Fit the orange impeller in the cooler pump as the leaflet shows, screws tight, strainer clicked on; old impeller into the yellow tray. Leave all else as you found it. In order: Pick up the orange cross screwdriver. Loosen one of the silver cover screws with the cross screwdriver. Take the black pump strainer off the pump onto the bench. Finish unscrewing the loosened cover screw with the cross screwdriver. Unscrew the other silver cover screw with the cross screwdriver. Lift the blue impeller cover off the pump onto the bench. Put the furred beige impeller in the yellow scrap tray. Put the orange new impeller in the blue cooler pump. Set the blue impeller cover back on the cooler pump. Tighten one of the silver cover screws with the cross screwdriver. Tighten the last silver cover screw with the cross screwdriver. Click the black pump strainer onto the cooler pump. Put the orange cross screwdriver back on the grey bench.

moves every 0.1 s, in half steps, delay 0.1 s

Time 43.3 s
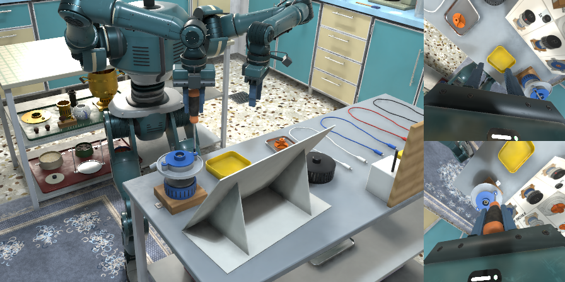C531 R489636513500600499598500519029e415568523 L537645550500600500462500407046e576588614

R497508497503378500500
R497508497503378500500e494530480
R499508499501378501500e499528484
R500508497501378501500e499530484
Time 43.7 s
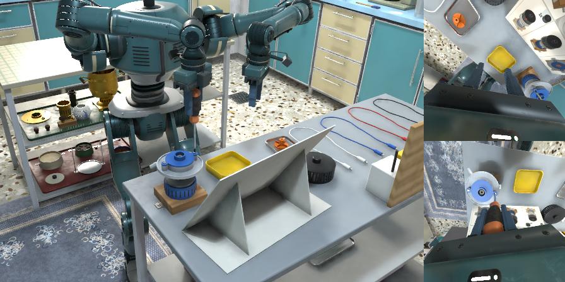C531 R489636512501600499549501587029e414574518 L537645550500600500462500407046e576588614

R500508497503378503500e501530484
R500508497503380503500e503528486
R500508500501380501500e501528487
R500508500501378501500e503526489
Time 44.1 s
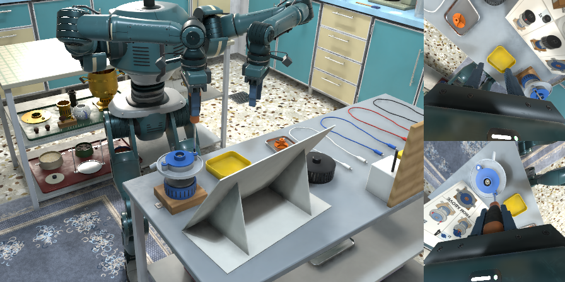C531 R489636512501600499465501594029e414579516 L537645550500600500462500407046e576588614

R501508499503378503500
R501508499503380503500
R501508501501380501500
R500508503501378501500
